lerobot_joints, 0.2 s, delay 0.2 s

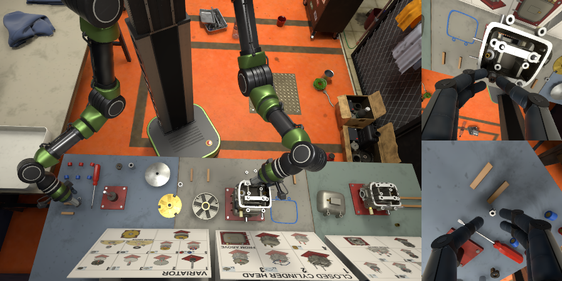R joints 67 11 82 40 -90 95, 324 -618 50, 0 0 -100, -94 -33 0, 25, tips 0 -22 145, 12 20 147, -12 20 147. L joints -10 41 69 42 -110 98, 662 43 255, 0 0 -100, -31 -95 -1, 14, tips 0 15 144, 12 -16 145, -12 -16 145. Torso joints 712. Base. Camera 740 -253 1080, -34 23 -91, 48 88 4
{"right_j1.pos": 67.4, "right_j2.pos": 11.3, "right_j3.pos": 82.0, "right_j4.pos": 40.1, "right_j5.pos": -90.2, "right_j6.pos": 94.6, "right_grip.pos": 20, "right_thumb_x.pos": 0.0, "right_thumb_y.pos": -21.8, "right_thumb_z.pos": 145.5, "right_index_x.pos": 11.5, "right_index_y.pos": 20.5, "right_index_z.pos": 146.6, "right_middle_x.pos": -11.5, "right_middle_y.pos": 20.4, "right_middle_z.pos": 146.7, "left_j1.pos": -10.3, "left_j2.pos": 41.1, "left_j3.pos": 69.3, "left_j4.pos": 42.5, "left_j5.pos": -110.0, "left_j6.pos": 97.7, "left_grip.pos": 11, "left_thumb_x.pos": 0.0, "left_thumb_y.pos": 15.2, "left_thumb_z.pos": 143.7, "left_index_x.pos": 11.5, "left_index_y.pos": -15.5, "left_index_z.pos": 145.4, "left_middle_x.pos": -11.5, "left_middle_y.pos": -15.6, "left_middle_z.pos": 145.4, "t1.pos": 711.7, "forward.pos": 0.0, "left.pos": 0.0, "turn_left.pos": 0.0}

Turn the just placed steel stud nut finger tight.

{"right_j1.pos": 67.4, "right_j2.pos": 11.3, "right_j3.pos": 81.9, "right_j4.pos": 40.1, "right_j5.pos": -90.2, "right_j6.pos": 94.6, "right_grip.pos": 21, "right_thumb_x.pos": 0.0, "right_thumb_y.pos": -22.0, "right_thumb_z.pos": 146.1, "right_index_x.pos": 11.5, "right_index_y.pos": 20.8, "right_index_z.pos": 146.7, "right_middle_x.pos": -11.5, "right_middle_y.pos": 20.8, "right_middle_z.pos": 146.8, "left_j1.pos": -11.9, "left_j2.pos": 33.4, "left_j3.pos": 82.7, "left_j4.pos": 30.0, "left_j5.pos": -89.0, "left_j6.pos": 135.3, "left_grip.pos": 17, "left_thumb_x.pos": 0.0, "left_thumb_y.pos": 19.5, "left_thumb_z.pos": 145.9, "left_index_x.pos": 11.5, "left_index_y.pos": -17.8, "left_index_z.pos": 146.8, "left_middle_x.pos": -11.5, "left_middle_y.pos": -17.9, "left_middle_z.pos": 146.8, "t1.pos": 711.7, "forward.pos": 0.0, "left.pos": -0.2, "turn_left.pos": 0.0}
